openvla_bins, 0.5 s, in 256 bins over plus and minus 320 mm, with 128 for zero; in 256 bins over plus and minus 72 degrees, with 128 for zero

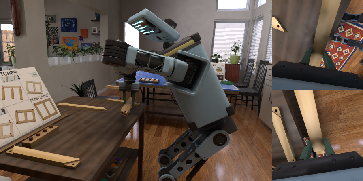R -58 -23 1501, -4 98 22, 24 -20 95, 37. L -41 72 1104, -4 98 22, 99 7 -12, 37. Base. Camera 1201, 3 -98 -21

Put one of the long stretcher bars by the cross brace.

128 128 128 128 128 128 1 130 148 135 127 138 130 64 128 128 128
